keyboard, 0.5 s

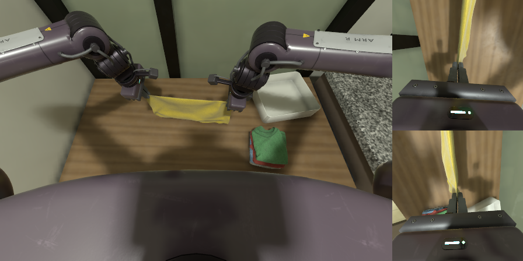R 125 491 351, -6 96 27, 12 -26 96, 2. L -193 490 391, 12 96 25, -12 26 -96, 2. Base. Head 0 64. Camera 722, 0 90 43, 100 0 0

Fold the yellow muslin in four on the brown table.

R> d8 f18 w5 e1 x2 L> d8 f17 w12 z3
